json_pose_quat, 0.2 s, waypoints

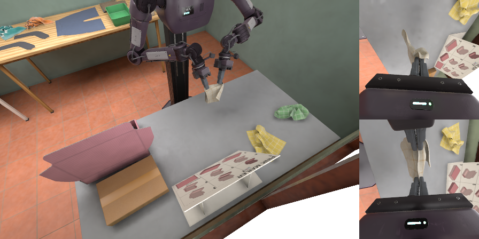R 378 -44 213, 43 18 -88, 90 1 44, 2. L 380 44 214, 41 -36 -84, 90 0 44, 2. Base. Camera 928 -461 885, -52 22 -83, 45 89 -4
{"right": {"position": [0.378, -0.044, 0.213], "rotation": [0.098, 0.668, 0.704, 0.221], "gripper": 0.002}, "left": {"position": [0.380, 0.044, 0.214], "rotation": [0.285, 0.705, 0.649, 0.029], "gripper": 0.002}, "base": [0.000, 0.000, 0.000]}

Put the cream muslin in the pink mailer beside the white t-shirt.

{"right": {"position": [0.378, -0.045, 0.212], "rotation": [0.099, 0.669, 0.704, 0.220], "gripper": 0.000}, "left": {"position": [0.380, 0.045, 0.214], "rotation": [0.283, 0.705, 0.650, 0.033], "gripper": 0.000}, "base": [-0.001, -0.049, 0.000]}
